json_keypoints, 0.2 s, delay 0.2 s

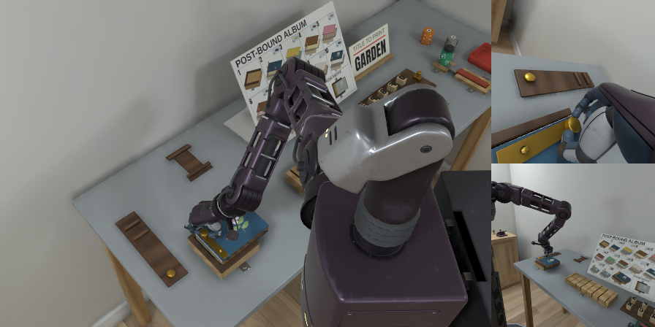R 306 -333 860, 0 0 -100, 97 -25 0, 11, tips 15 22 91, 15 54 92, 5 38 53, -9 36 47, -18 35 43. Base. Camera 214 313 1895, -1 -64 -77, -100 2 0
{"arm": {"points": [305.2, -333.0, 980.4, 290.6, -328.8, 860.4, 320.6, -336.6, 860.5], "thumb": [14.7, 22.2, 91.0], "index": [14.9, 53.6, 91.8], "middle": [5.5, 37.9, 52.9], "ring": [-8.9, 35.7, 46.7], "little": [-18.4, 35.0, 42.6]}, "base": [0.0, 0.0, 0.000]}

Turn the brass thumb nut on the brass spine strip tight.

{"arm": {"points": [306.5, -332.9, 981.6, 289.9, -339.1, 861.6, 324.2, -326.7, 861.7], "thumb": [13.7, 19.2, 90.2], "index": [13.9, 59.9, 90.9], "middle": [5.5, 36.7, 60.4], "ring": [-8.9, 34.7, 51.7], "little": [-18.4, 33.5, 46.7]}}
